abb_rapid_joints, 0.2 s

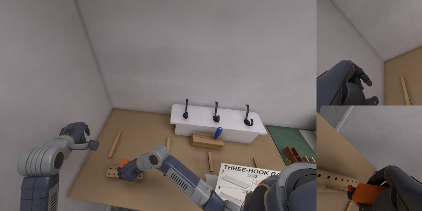R joints 39 8 -76 93 39 -62 -120, 384 76 1024, 64 31 -70, -64 73 -26, 36, tips 15 21 124, 21 71 125, 4 71 125, -13 69 121, -27 67 109. L joints 67 15 -69 128 8 -80 10, 459 213 1216, 26 0 -97, -97 -1 -26, 13, tips 15 -27 124, 15 -67 126, 6 -43 74, -10 -41 66, -22 -39 60. Torso joints 844. Base. Camera 111 -15 1707, 69 -14 -71, -20 -98 0
T_ROB_R: MoveAbsJ [38.6,7.7,-76.1,92.6,38.9,-62.2,-120.3], vmax, fine, tool0;
T_ROB_R: g_MoveTo 35.8;
T_ROB_R: Set_thumb [15.3,20.5,124.1];
T_ROB_R: Set_index [20.8,71.2,125.5];
T_ROB_R: Set_middle [3.9,71.4,125.2];
T_ROB_R: Set_ring [-13.0,68.7,121.5];
T_ROB_R: Set_little [-26.9,67.4,109.4];
T_ROB_L: MoveAbsJ [67.3,15.1,-68.6,127.7,8.1,-80.5,10.5], vmax, fine, tool0;
T_ROB_L: g_MoveTo 13.5;
T_ROB_L: Set_thumb [15.2,-26.6,124.4];
T_ROB_L: Set_index [15.2,-66.6,125.6];
T_ROB_L: Set_middle [6.5,-43.4,74.0];
T_ROB_L: Set_ring [-10.1,-40.6,66.3];
T_ROB_L: Set_little [-21.6,-38.9,59.7];
Set_torso [843.8];
Set_base [0.0,0.0,0.0];

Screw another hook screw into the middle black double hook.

T_ROB_R: MoveAbsJ [32.0,13.6,-74.5,90.4,41.2,-61.4,-113.6], vmax, fine, tool0;
T_ROB_R: g_MoveTo 20.9;
T_ROB_R: Set_thumb [18.7,58.6,110.1];
T_ROB_R: Set_index [20.0,51.5,120.2];
T_ROB_R: Set_middle [4.7,60.5,121.8];
T_ROB_R: Set_ring [-11.5,62.5,119.6];
T_ROB_R: Set_little [-27.6,66.7,109.4];
T_ROB_L: MoveAbsJ [67.0,15.4,-68.5,127.5,8.2,-80.4,10.7], vmax, fine, tool0;
T_ROB_L: Set_thumb [15.3,-26.5,124.4];
T_ROB_L: Set_index [15.1,-66.4,125.5];
T_ROB_L: Set_middle [6.4,-43.5,74.0];
T_ROB_L: Set_ring [-10.1,-40.7,66.4];
T_ROB_L: Set_little [-21.4,-38.8,59.7];
Set_base [0.0,-0.1,0.0];
